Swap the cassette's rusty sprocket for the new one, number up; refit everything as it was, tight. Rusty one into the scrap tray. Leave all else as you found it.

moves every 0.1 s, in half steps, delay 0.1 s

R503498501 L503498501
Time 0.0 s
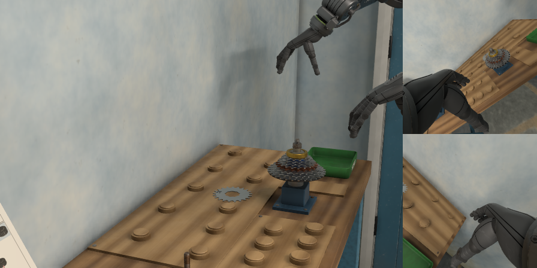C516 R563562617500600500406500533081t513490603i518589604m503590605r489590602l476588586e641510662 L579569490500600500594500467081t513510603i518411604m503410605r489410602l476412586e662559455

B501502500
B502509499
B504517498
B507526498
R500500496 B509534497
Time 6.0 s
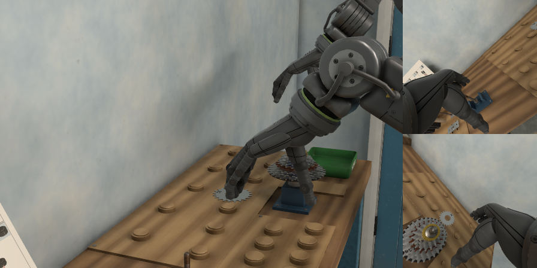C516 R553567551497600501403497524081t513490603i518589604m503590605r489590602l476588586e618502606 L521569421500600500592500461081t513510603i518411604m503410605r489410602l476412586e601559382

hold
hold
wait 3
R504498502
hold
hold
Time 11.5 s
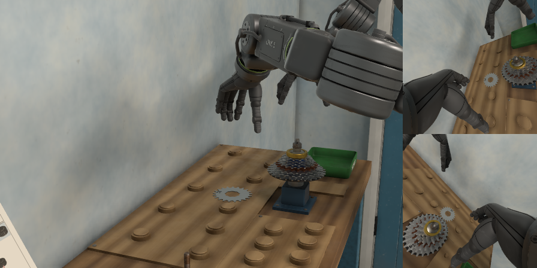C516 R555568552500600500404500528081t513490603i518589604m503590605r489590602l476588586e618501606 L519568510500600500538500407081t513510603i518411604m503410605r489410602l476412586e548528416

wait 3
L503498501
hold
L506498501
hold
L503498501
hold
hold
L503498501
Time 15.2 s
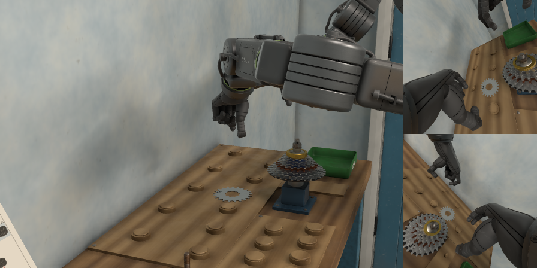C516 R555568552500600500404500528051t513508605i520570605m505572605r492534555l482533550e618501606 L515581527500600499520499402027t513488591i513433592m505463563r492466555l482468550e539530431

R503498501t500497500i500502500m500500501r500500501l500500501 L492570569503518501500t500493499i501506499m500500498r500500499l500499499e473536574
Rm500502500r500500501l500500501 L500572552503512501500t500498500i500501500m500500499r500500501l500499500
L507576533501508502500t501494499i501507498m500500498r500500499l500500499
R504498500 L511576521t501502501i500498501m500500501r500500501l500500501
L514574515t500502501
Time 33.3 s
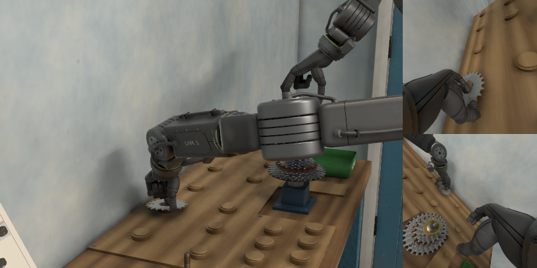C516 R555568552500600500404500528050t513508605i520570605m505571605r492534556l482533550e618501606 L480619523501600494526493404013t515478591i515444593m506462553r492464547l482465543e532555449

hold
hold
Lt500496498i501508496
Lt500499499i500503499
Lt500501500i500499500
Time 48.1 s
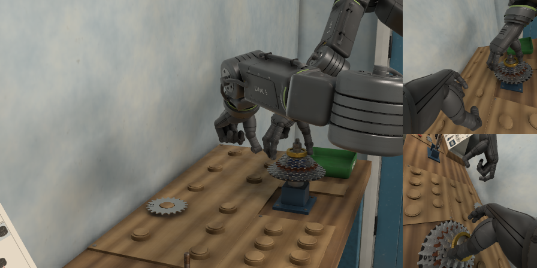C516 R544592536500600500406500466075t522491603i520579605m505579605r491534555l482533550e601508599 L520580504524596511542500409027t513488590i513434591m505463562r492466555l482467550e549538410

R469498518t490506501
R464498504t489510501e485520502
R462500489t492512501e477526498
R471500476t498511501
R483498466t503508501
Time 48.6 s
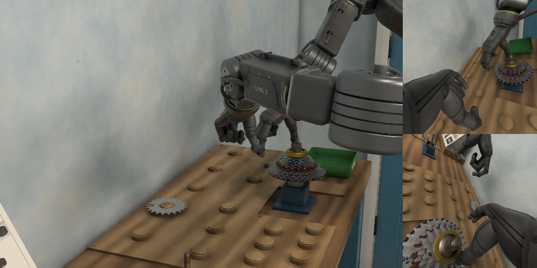C516 R538592539500600500406500465071t506495603i520579605m505579605r491534555l482533550e600510599 L520580505524596511542500409027t513488590i513434591m505463562r492466555l482467550e549539410

R500498462t505506501
R514498463t507503501
R526498469t510500501
R535500477t511495501
R540500491t511491501
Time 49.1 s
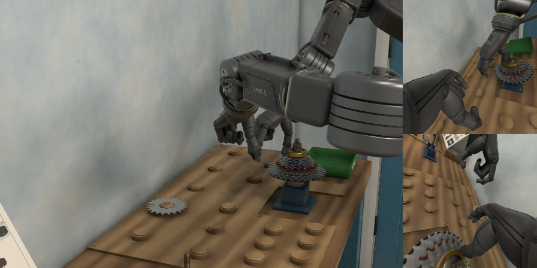C516 R537592532500600500406500465056t506510604i520579605m505579605r491534555l482533550e596511595 L520580504524596511542500409027t513488590i513434591m505463562r492466555l482467550e549539410

R543500504t508487500
R539500520t503485499
R529500531t498484499e522496524
R516502540t495486499e522496524
R502500541t494490499
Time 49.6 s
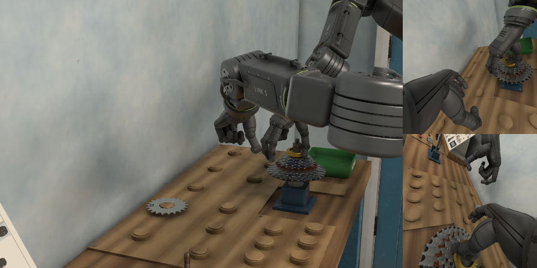C516 R544592532500600500406500466065t522501605i520579605m505579605r491534555l482533550e599511598 L520580504524596512542500409027t513488590i513434591m505463562r492466555l482467550e549539410

R488500536t493496499
R476500529t491502500
R469498518t490506501
R464498504t489510501
R465498489t493512501
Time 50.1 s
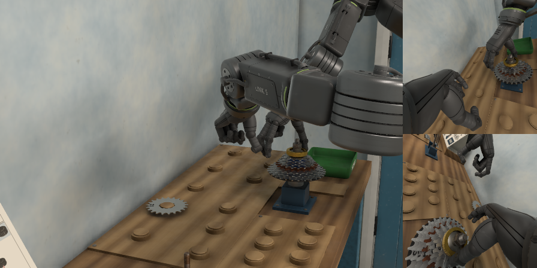C516 R542592539500600500406500465078t514489603i520579605m505579605r491534555l482533550e601511601 L520580505524596511542500409027t513488590i513434591m505463562r492466555l482467550e549539410

R471500476t499511501
R484498467t503508501
R499498461t506505501
R512498464t508503501e485496476
R525498468t510500501
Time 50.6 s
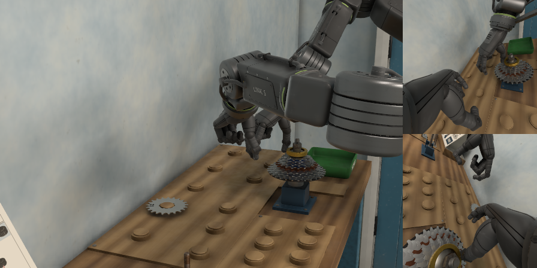C516 R535592534500600500406500465061t504506603i520579605m505579605r491534555l482533550e596511595 L519580504524596511542500409027t513488590i513434591m505463562r492466555l482467550e549539410

R535498477t511495501
R543500489t511491501
R544502505t508487500
R539502520t503485499
R528502532t498485499
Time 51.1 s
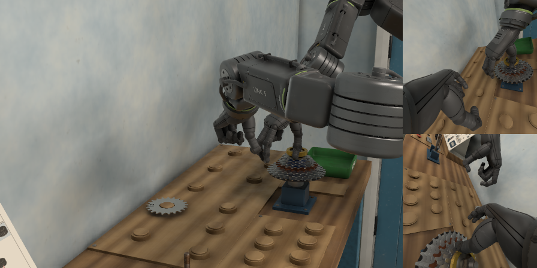C516 R541592530500600500406500465057t519509605i520579605m505579605r491534555l482533550e597510595 L520580504524596512542500409027t513488590i513434591m505463562r492466555l482467550e549539410

R516500540t495487499
R507500533t494491499
hold
Rt492502500
Rt491505500
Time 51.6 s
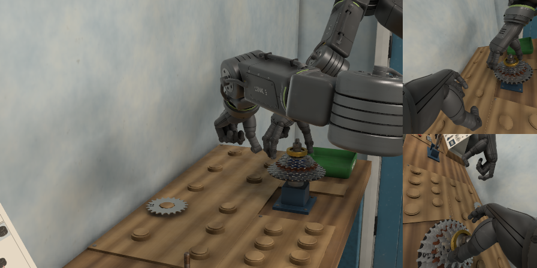C516 R545592536500600500406500466075t518491603i520579605m505579605r491534555l482533550e601511600 L520580504524596511542500409027t513488590i513434591m505463562r492466555l482467550e549539410

Rt491507501
R501498502t491507501
Rt493509501
Rt495510501
R494498509t496512501
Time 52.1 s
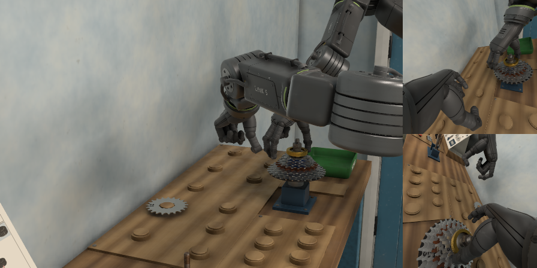C516 R545592536500600500406500466074t511492603i520579605m505579605r491534555l482533550e601511600 L520580504524596511542500409027t513488590i513434591m505463562r492466555l482467550e549539410

R486498516t497512501e503496501
R475498521t498513501e502496499
R466498514t499514501
R466500503t503512501
R469498489t506508501
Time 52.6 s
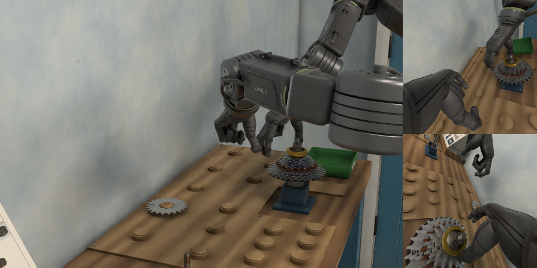C516 R541592540500600500406500465065t505501604i520579605m505579605r491534555l482533550e601510601 L520580505524596511542500409027t513488590i513434591m505463562r492466555l482467550e549539410

R477498479t507504501
R485498472t507500501
R494500468t506497500
R505500466t506494500
R517500470t504493500
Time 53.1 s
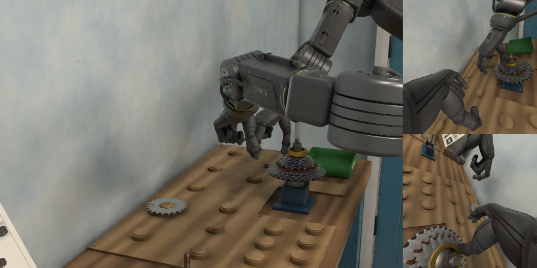C516 R535592535500600500406500465057t512509605i520579605m505579605r491534555l482533550e597511596 L520580504524596511542500409027t513488590i513434591m505463562r492466555l482467550e549538410

R527498476t503491500
R535498487t501490500e503494498
R539500499t498489499e509492504
R538500511t495489499e516494514
R533500522t492490498
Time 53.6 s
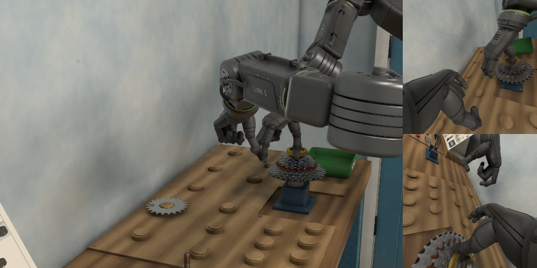C516 R540592530500600500406500465062t520504605i520579605m505579605r491534555l482533550e596510594 L520580504524596512542500409027t513488590i513434591m505463562r492466555l482467550e549539410

R522500531t491494499
R512498537t490499499
R518496536t491503500
R534494531t492506500
R538494519t495507501
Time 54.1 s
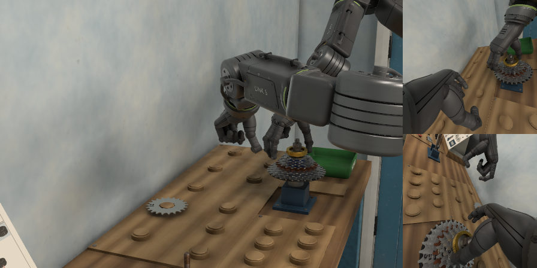C516 R545592536500600500406500466074t512493603i520579605m505579605r491534555l482533550e601510600 L520580504524596511542500409027t513488590i513434591m505463562r492466555l482467550e549539410

R528494511t502505501
Rt504503501
hold
Rt502501500
hold
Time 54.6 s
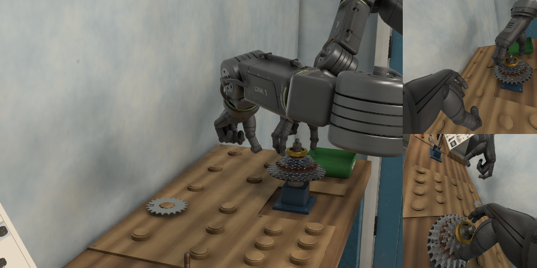C516 R550591538500600500406500465067t512500604i520579605m505579605r491534555l482533550e605509603 L520580504524596511542500409027t513488590i513434591m505463562r492466555l482467550e549539410

Rt501506500i500494500m500494500
Rt501512500i500489500m500488500
Rt500513500i500489500m500488500
Rt500512500i500489500m500488500
Rt500501500i500499500m500499500
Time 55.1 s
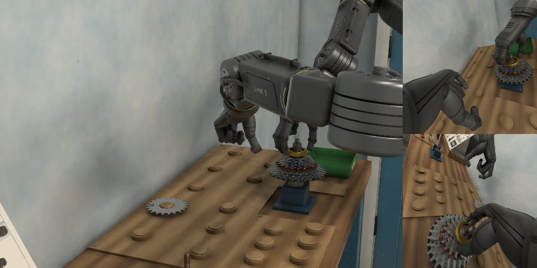C516 R550591538500600500406500465046t513510604i520569605m505568606r491534555l482533550e605509603 L520580504524596511542500409027t513488590i513434591m505463562r492466555l482467550e549539410

Rt501506500i500497500m500497499r500500499l500500499
Rt501514498i499494499m500495498r500500497l501500498
Rt501517497i499492499m500492498
R503500501500490500500r500500498l501501498
R503498501500476500500t501518496i499489498m500490498r500500498l501500498e506490498
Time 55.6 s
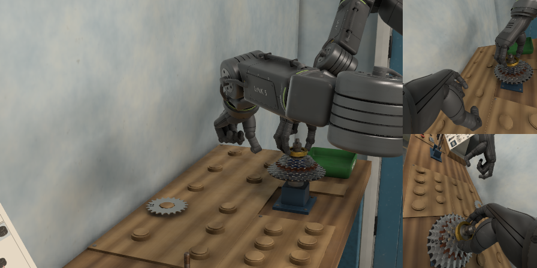C516 R550591538500600500406500465038t513515604i520566605m505565605r491533553l482533548e605509603 L520580504524596511542500409027t513488590i513434591m505463562r492466555l482467550e549539410

R503496501500462500500r500500498l500500498e509492504
R503496501500456500500r500500498l500500498e509502511
R503496501500456500500e506518520
R503496501498456501500r500500498l500501498e504530528
R503496501498466501500
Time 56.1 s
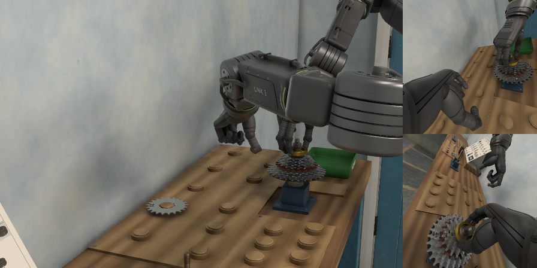C516 R550590538500600501422501437038t512515604i520565605m505565605r492533550l482533545e607510606 L520580504524596511542500409027t513488590i513434591m505463562r492466555l482467550e549538410

R503496501498480501500
R503498501500492500500r500501499l500501499
R503498501
hold
hold
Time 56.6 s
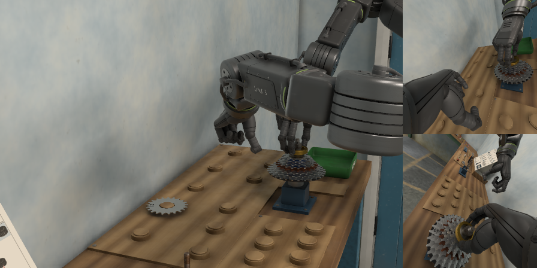C516 R550590538500600500429500430038t512514604i520565605m505564605r492534548l482535543e607512608 L520580504524596511542500409027t513488590i513434591m505463562r492466555l482467550e549538410

R503496501r500501499l500500499
R503492501
R503484501
R503474501
R504462502
R505452504
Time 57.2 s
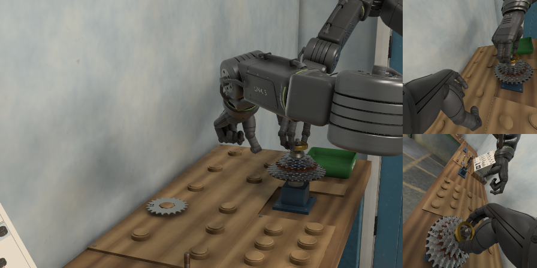C516 R550586538500600500428500430038t512514604i520565605m505564605r492535547l481535543e609511608 L520580504524596511542500409027t513488590i513434591m505463562r492466555l482467550e549538410

R511454517500506500500t503518496r500501499
R518462536500512500500
R527478561500520500500
R536494583500526500500
R539512591500528500500e578532555
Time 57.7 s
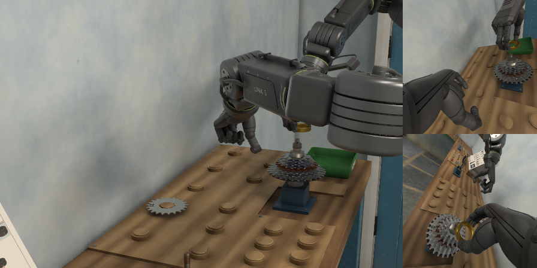C516 R553579546500600500423500436038t513514604i520565605m505564605r492536547l481535542e616510613 L520580504524596512542500409027t513488590i513434591m505463562r492466555l482467550e549538410

R538528590500528500500e571558559
R531552575500522500500e552572552
R521574555502514499500e527580542
R512592537e505576530
R506602525502504499500e488572519
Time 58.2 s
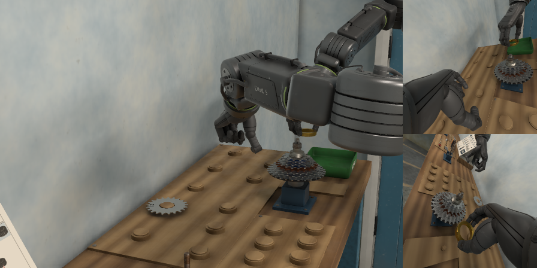C516 R559589563500600500413500450038t513514604i520565605m505564605r492536547l481535542e630522624 L520580505524596511542500409027t513488590i513434591m505463562r492466555l482467550e549539410

R505602516e486576516
R505600508
R505588504
R503578501
R502560499t500519496
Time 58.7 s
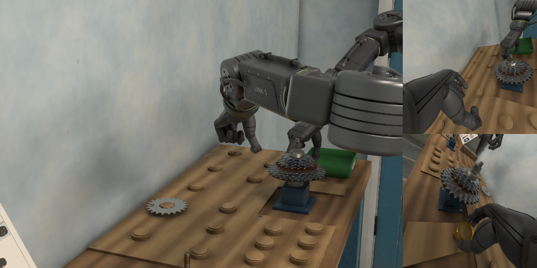C516 R560613566500600500413500451038t513514604i520565605m505564605r492536547l481535542e627540628 L520580504524596511542500409027t513488590i513434591m505463562r492466555l482467550e549539410

R502544499
R502526499
R503516501
hold
hold
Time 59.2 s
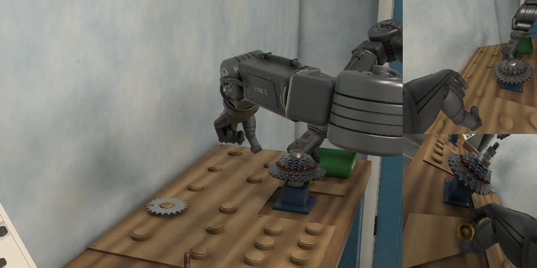C516 R560620566500600500413500451038t512514604i520565605m505564605r492536547l481535542e626545628 L520580504524596511542500409027t513488590i513434591m505463562r492466555l482467550e549539410

hold
hold
hold
R501498497
hold
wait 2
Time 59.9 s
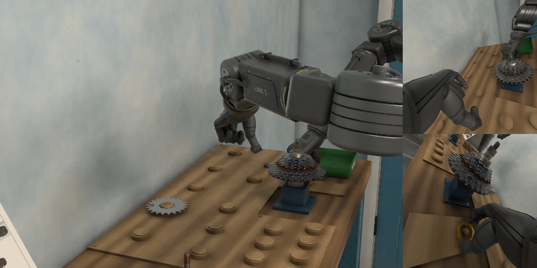C516 R560620565500600500413500451038t512514604i520565605m505564605r492536547l481535542e625545628 L520580504524596511542500409027t513488590i513434591m505463562r492466555l482467550e549539410

Rt501513498i500493499m500494499
Rt500504500i500498500m500498500
Rt500499500i500501500m500501500
Rt500499500i499502500m500501500
Rt500499500i500502500m500502500
Rt500498500i500502500m500502500
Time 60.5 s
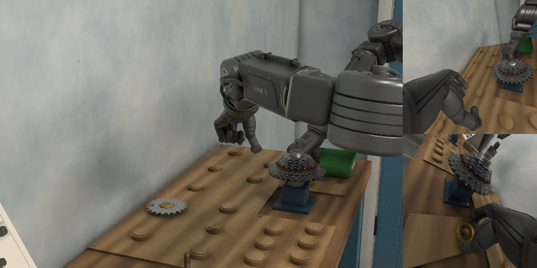C516 R560620565500600500413500451042t512512605i520567605m505566606r492536547l481535542e625545628 L520580504524596511542500409027t513488590i513434591m505463562r492466555l482467550e549539410

Rt500495500i500504500m500505500r500500501l500500501
Rt500496500i500503500r500499503l500499503
Rr500498506l501498505
Rr500499504l501499503
Rt501500500
R502490499r500500502l500500501
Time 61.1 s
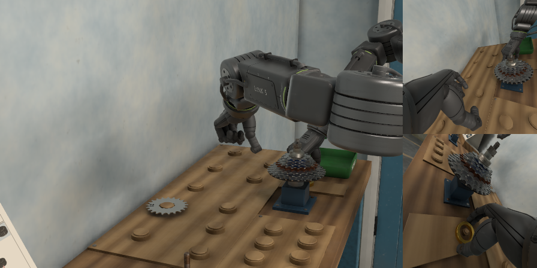C516 R560620565500600500413500451051t512508605i520570605m505571606r492534552l482533547e625545628 L520580504524596511542500409027t513488590i513434591m505463562r492466555l482467550e549539410

R503476501
R503454501500506500500l500500501
R505434504500512500500r500500502l500500501
R508412505500520500500l500500501e524456501
R509398506500528500500l500500501e530450502
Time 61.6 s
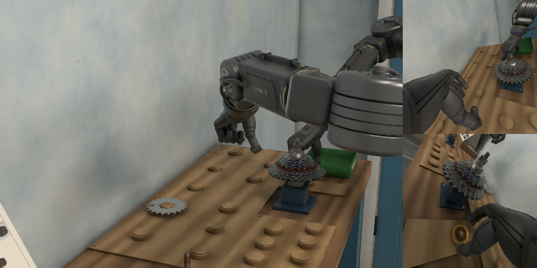C516 R560613565500600500411500454051t513508605i520571605m505571606r492534554l482533548e627541628 L520580504524596511542500409027t513488590i513434591m505463562r492466555l482467550e549539410

R509390506500532500500l500500501e527448497
R510390508500534500500l501500501e526450496
R510394508500534500500
R508402509500532500500
R506424506499526498500
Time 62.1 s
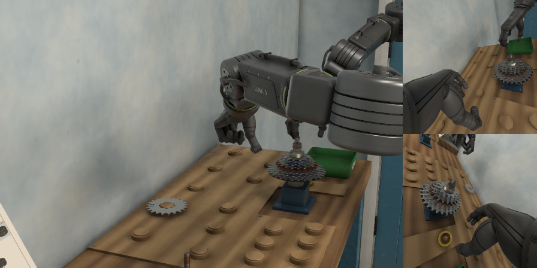C516 R562587567499600500402499478051t513508605i520571605m505571606r492534555l482533549e635529628 L520580504524596511542500409027t513488590i513434591m505463562r492466555l482467550e549538410

R505448504501518497500
R504472502
hold
hold
hold
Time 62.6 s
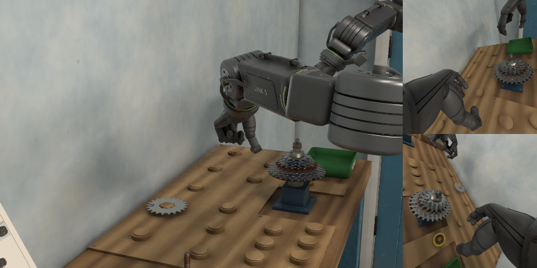C516 R562578568501600500401501489051t513508605i520571605m505571606r492534555l482533549e636526627 L520580504524596511542500409027t513488590i513434591m505463562r492466555l482467550e549538410

hold
Rt500498500i499503500m500494498
Rt500492501i497510501m499481490
Rt500486500i495515500m499471474
Rt500485498i495514498m500474464
Ri496508498
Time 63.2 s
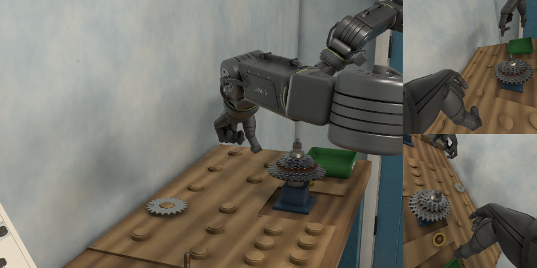C516 R562578568501600500401501489055t513497605i516584606m504545586r492534555l482533549e636526627 L520580504524596511542500409027t513488590i513434591m505463562r492466555l482467550e549538410

hold
Rm501498494
Rm501500496
hold
hold
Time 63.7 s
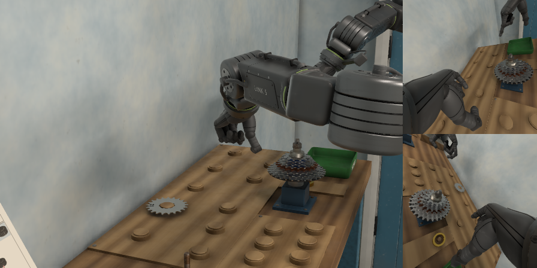C516 R562578568501600500401501489060t513490603i513588604m506537563r492534555l482533549e636526627 L520580504524596511542500409027t513488590i513434591m505463562r492466555l482467550e549538410

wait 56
R498500494497504502500t500505502i500498501 L509500506500496500500
R497502488494508502500t500510499i500493500 L519500514500490500500
R492506477489516502500t500514494i500488494 L532502527500480500500
R490510469487524501500t500513488i500488489 L544506539500472500500
R487512461485530502500t500510488i500489487e455488486 L554508548500466500500
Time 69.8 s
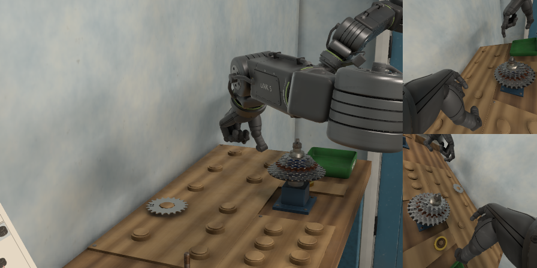C516 R561579566500600496400499495041t513503601i513576602m506537563r492534555l482533549e634525627 L523581508523596513549500413027t513488590i513434591m505463562r492466555l482467550e549538411

R485514458482534502500t500503497i500497498e448490481 L559506555500462500500
R484514456481534503500t500505498i500496500m500500498r500500499e444496479 L561508556500460500500
R484514456481534503500t500503498i500497498m500500499r500499500e444500479 L561508556500460500500
R485516458481532503500t500502497i500498496e446500478 L560510554500460500500
R486520459483530504500t500501498i500499497e446506478 L557512552500464500500
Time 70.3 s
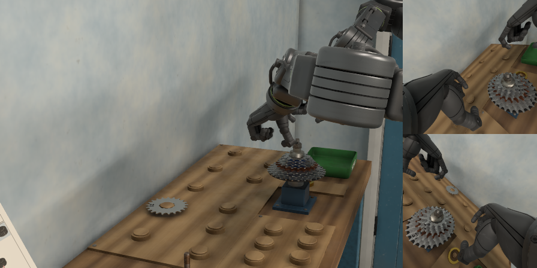C516 R557582556496598483402499521027t513512592i513567593m506537562r492534555l482533549e622524622 L536583520519597518572499431027t513488590i513434591m505463562r492466555l482467550e544533419

R489528464485524502500e449514480 L547520544502470499500
R492536472489518502500 L537532536502478499500
R494546480 L524544523
R499552487 L514552515500494500500
R499550491 L507550507
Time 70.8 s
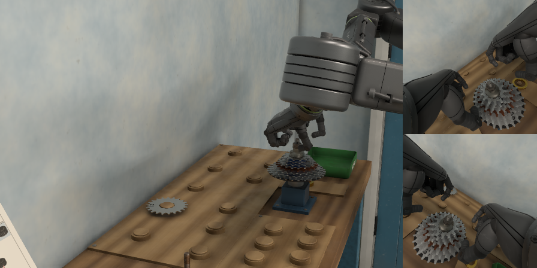C516 R554590549492597475406501535027t513512590i513566591m506537562r492533555l482533550e611527618 L544590528515596522584499445027t513488590i513434591m505463562r492466555l482467550e538531433

R500544493 L506544506
R501534494 L507534503e492518510
R502524496 L506526501e496512512
R501516497 L503518501
R501514497 L503514501
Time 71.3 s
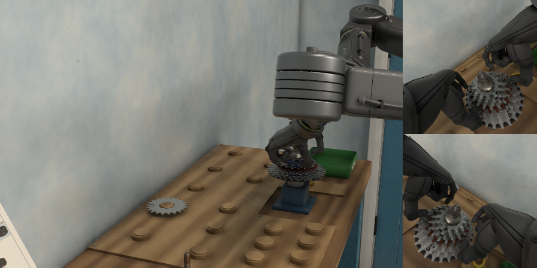C516 R554599548491597475406501535027t513512590i513566591m506537562r492533555l482533550e607533617 L545598530515596522584499446027t513488590i513434591m505463562r492466555l482467550e536536437

R501510497 L503510501
R502506499 L503506501
hold
hold
hold
R502500499 L502500499
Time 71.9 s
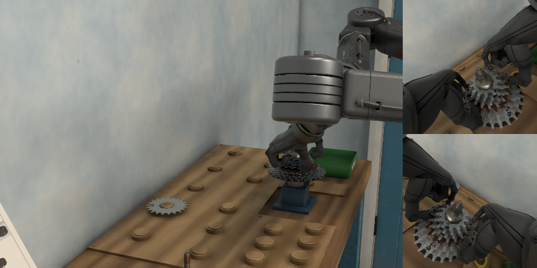C516 R553600547491596475406501535027t513512590i513566591m506537562r492533555l482533550e606535617 L545600530515596522584499446027t513488590i513434591m505463562r492466555l482467550e535538438

R502502499
L502502499
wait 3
R503500498501502502500 L503498501501502502500
R502500496e493496493 L502498503i500499501
R501500494 L504498507501502502500
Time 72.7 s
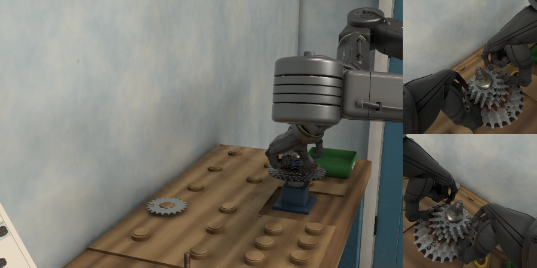C516 R553601547491596475406500535027t513512590i513566591m506537562r492533555l482533550e606535617 L545601530515596522584499445027t513488590i513434591m505463562r492466555l482467550e535538438

R499498491500502500500 L505498508
R498498489 L507500507
R497498488i500499500 L507500507
R498498489 L506498506t502499500i500501499
R498496494501500502500t501504500i500496500 L506494506
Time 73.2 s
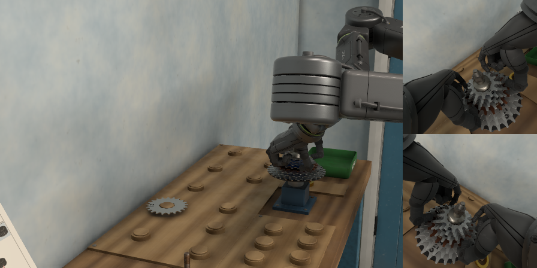C516 R553601546490597476407500537027t512512590i513567591m506537562r492533555l482533550e604534615 L545600531514596522583500445028t511488590i513433592m505463562r492466555l482467550e535538439

R501494497t502504500m500500498r500500498l500500498 L506492506501500502500t504499500i500502500
R501492497i501495499m500500497 L505492504
Rr500500497l500500498 L507492503t505499500
Rm500500497l500500498 Lt505499500
Ri500497499r500500498 Lt506499500i501503499
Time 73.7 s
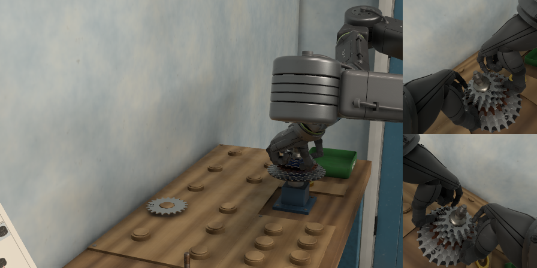C516 R553600545490597476407499537027t510512591i513567591m506537559r492533553l482533548e604534615 L545599531514596523583501445028t511488591i513432592m505463562r492466555l482467550e535538439

Rt503503500i500498500m500500498r500501498l500501498
Rt503502500l500501499 L506498506t506499500
R503496498i500499500m500500501r499501500 Lt506499500
R503494498l500500501 L506494506t507499500
R503490498t503501500r500500502l500499502 L506490506t507498500
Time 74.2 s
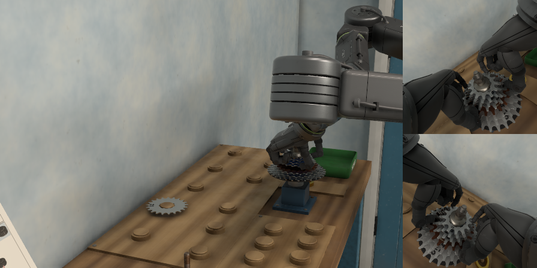C516 R553600545490597476407499537027t510513591i513567591m506537557r492534550l482534545e604534615 L545599531514596523583501445028t511488591i513433591m505463562r492466555l482467550e535538439

R503484498t503502500m500500501 L506482506i501504499
R503478498i500497499 L506476506
R503470498499498503500t503503499r500500499l500500499 L506470506t507498499
R503464498i500496499m500500499r500501498 L508464505t507497499e505474504
R502456499t504504499i501495499m500500498l500501498 L506454506t507497499e507468503
